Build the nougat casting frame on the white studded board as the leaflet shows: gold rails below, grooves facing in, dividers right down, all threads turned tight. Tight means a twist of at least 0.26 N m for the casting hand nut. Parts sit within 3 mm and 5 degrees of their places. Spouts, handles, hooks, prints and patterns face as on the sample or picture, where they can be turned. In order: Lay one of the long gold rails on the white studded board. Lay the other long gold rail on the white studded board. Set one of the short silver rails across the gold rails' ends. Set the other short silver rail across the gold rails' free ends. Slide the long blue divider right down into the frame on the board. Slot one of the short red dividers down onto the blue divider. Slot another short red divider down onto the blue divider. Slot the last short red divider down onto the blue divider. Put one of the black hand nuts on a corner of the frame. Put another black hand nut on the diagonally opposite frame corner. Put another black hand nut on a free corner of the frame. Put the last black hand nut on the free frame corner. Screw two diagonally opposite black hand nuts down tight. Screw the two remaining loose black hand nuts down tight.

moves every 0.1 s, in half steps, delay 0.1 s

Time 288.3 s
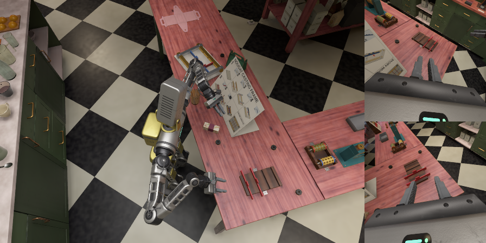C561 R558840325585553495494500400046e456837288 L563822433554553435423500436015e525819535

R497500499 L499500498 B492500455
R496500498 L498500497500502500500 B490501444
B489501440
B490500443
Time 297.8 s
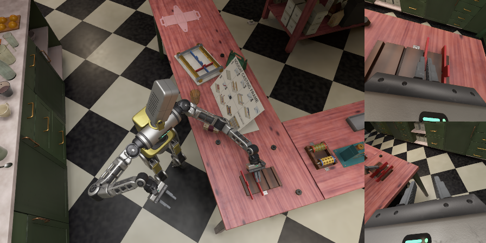C561 R483840304571553454445500416046e377837321 L620887345520561424403500474006e565866443

L461414524500502500500
L445422536498502499500
L432434542496502500500
L427442544497504501500
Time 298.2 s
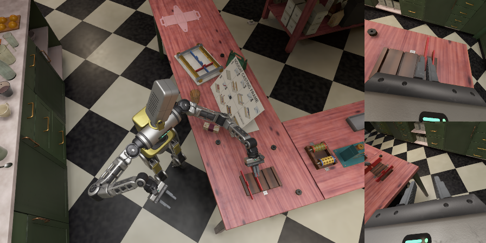C561 R483840304571553454446500416046e377837321 L611870351520561423403501475006e568865454

L426442545497504501500
L426444545497504501500e501498547
L423444546497504501500e501496539
L423446546497504501500
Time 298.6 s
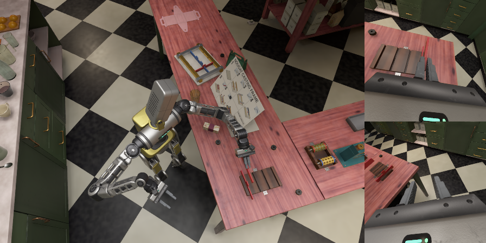C561 R483840304571553454445500416046e377837321 L595857361519559421403500477006e568864464

L423446546
L423446546497502501500
L422446548496504500500
L422448548
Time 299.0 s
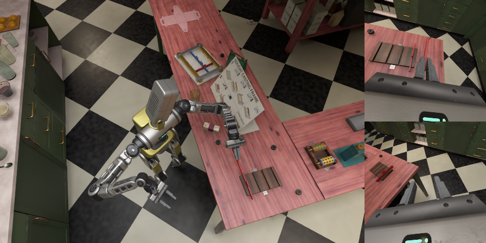C561 R483840304571553454445500416046e377837321 L578846371518557420402500478006e569860472

L422448548497504501500
L422448548
L421450547497504501500
L421450547
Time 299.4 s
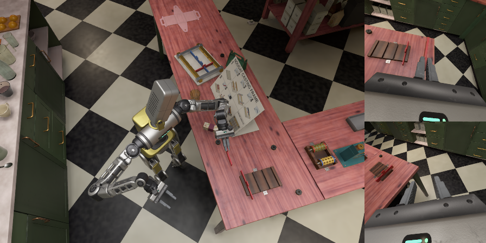C561 R483840304571553454445500416046e377837321 L562835382516556418402500480006e570854475

L422452548497502501500
L429456545496504500500
L438462536
L456472526
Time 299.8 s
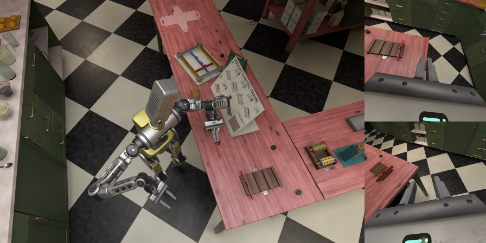C561 R483840304571553454445500416046e377837320 L546825392515553417402500482006e571847474

L471482516
L484490507
hold
L500500500
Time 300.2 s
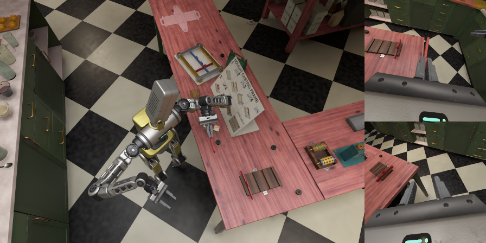C561 R483840304571553454445500416046e377837320 L540822395515553417402500482006e572843473

hold
B499500501
B494500511
B484500529
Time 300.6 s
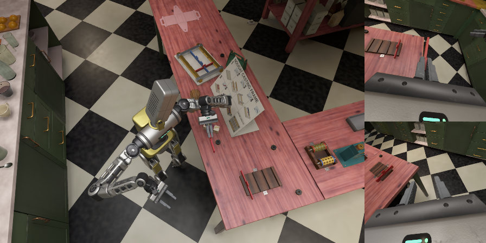C561 R483840304571553454446500416046e378837320 L540822395515553417402500482006e571844475

R501498503 B475499544
L499498506498500499500 B472499549
B476499542
R501502498 B485499526
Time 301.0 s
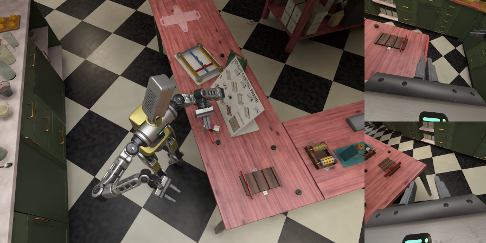C561 R491839316577553463457500410046e385837318 L536822414525553419405500470006e556844498

B499500513
R500502497 L501500496 B513500516
B527501531
R506502499 B538501548
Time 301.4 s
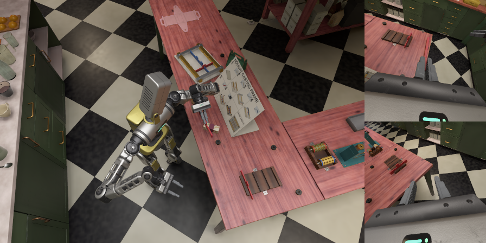C561 R498840319579553468462500407046e395837313 L538822419530553421407500464006e555844502

L504502501 B547502560
B551503567
R503500500 B552504567
B548503562
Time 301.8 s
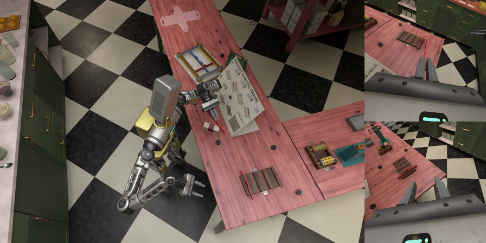C561 R537840320583553483480500402046e439837296 L558822426544553427415500448006e559844512

B540502553
R497500500 B529501540
L496498501 B516501523
R495498499
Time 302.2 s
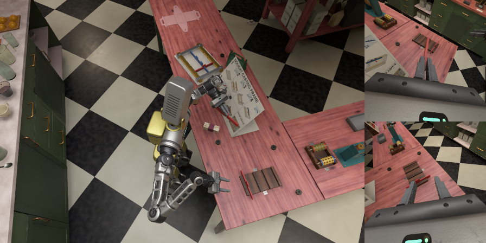C561 R567840327585553495494500400046e468837289 L572822435554553434423500436006e560844519

R492498498 L496498498
R495498499
hold
hold
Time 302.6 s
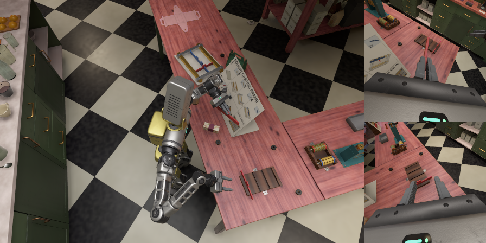C561 R566840327585553495494500400046e467837289 L572822435554553435423500436006e560844518

hold
hold
L499498517500496500500
L496496537500492500500
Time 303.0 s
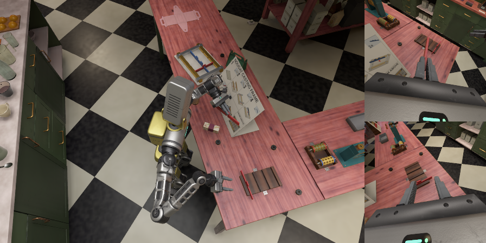C561 R567840327585553495494500400046e467837289 L572822435554553435423500436006e559844519

L494494564500488500500
L492494584501484502500
L491492598503480501500e436518552
L490492604503478501500e449526532
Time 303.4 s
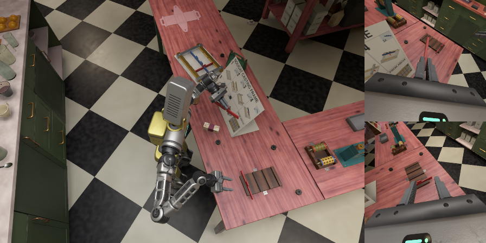C561 R567840327585553495494500400046e467837289 L570821450561553441430499428006e547846530

L492492607501478502500e458532520
L491492610501478502500e461530516
L489492611501478502500e464528514
L489492611502478503500e466518513
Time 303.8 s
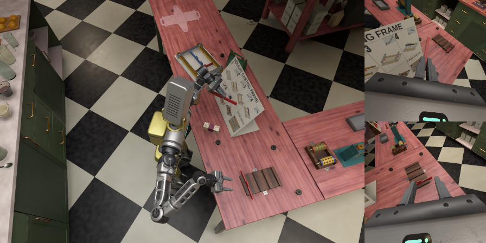C561 R567840327585553495494500400046e467837289 L568819473569554451442500418006e539853534

L490492604502478503500e454512520
L491492594501480502500e436506526
L492492588503482501500e432506526
L491492587503482501500e432502522
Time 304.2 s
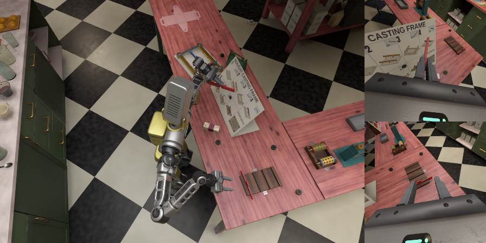C561 R567840327585553495494500400046e467837289 L566817494574555462455499411006e527855539

L491494587501482502500e436504517
L491492594500480500500e438504513
L489492607500478500500e439500511
L487494612501476502500e438498509
